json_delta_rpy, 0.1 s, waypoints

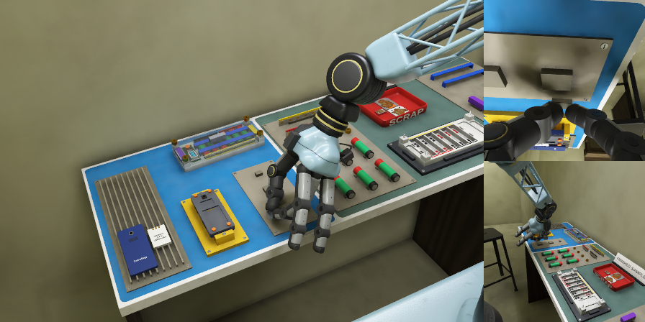R 565 1 36, 0 57 -82, -100 0 0, 1, tips 0 -13 176, 30 110 168, 0 11 178, -30 110 168. Base. Camera -24 287 670, 73 -28 -62, -40 -91 -7

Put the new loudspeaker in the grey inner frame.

{"arm": {"position": {"x": 0.6, "y": 1.5, "z": 1.6}, "rotation": {"roll": -3.0, "pitch": -0.2, "yaw": 0.0}, "grip": 0.00, "thumb": {"thumb_x": 0.0, "thumb_y": 2.3, "thumb_z": -1.0}, "index": {"index_x": 0.0, "index_y": -1.0, "index_z": -0.2}, "middle": {"middle_x": 0.0, "middle_y": -3.9, "middle_z": -1.7}, "ring": {"ring_x": 0.0, "ring_y": 0.1, "ring_z": -0.1}}, "base": {"forward": 0.1, "left": 0.0, "turn_left": 0.0}}
